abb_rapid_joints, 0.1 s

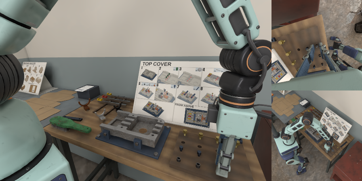R joints 30 38 -10 109 11 34 -152, 400 -282 35, 0 1 -100, -96 -27 0, 22. Torso joints 383. Base. Camera 53 -311 360, 68 64 -34, 67 -74 -6
MoveAbsJ [29.6,37.8,-9.7,109.2,10.9,34.1,-151.9], vmax, fine, tool0;
g_MoveTo 22.0;
Set_torso [383.1];
Set_base [0.0,0.0,0.0];

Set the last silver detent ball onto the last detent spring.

MoveAbsJ [29.7,38.2,-9.5,109.3,11.0,33.5,-152.0], vmax, fine, tool0;
Set_base [0.0,0.1,0.0];
